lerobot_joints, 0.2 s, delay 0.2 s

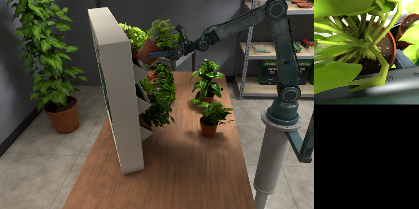R joints 8 14 110 -29 -28 -8, 596 39 495, 96 29 -4, 28 -95 -14, 89. Camera 428 1042 878, 13 -84 -53, -99 -12 -5
{"j1.pos": 8.0, "j2.pos": 13.8, "j3.pos": 109.9, "j4.pos": -28.6, "j5.pos": -27.7, "j6.pos": -7.6, "grip.pos": 81}

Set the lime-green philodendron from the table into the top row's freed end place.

{"j1.pos": 5.4, "j2.pos": 16.9, "j3.pos": 104.2, "j4.pos": -25.2, "j5.pos": -26.2, "j6.pos": -4.9, "grip.pos": 74}
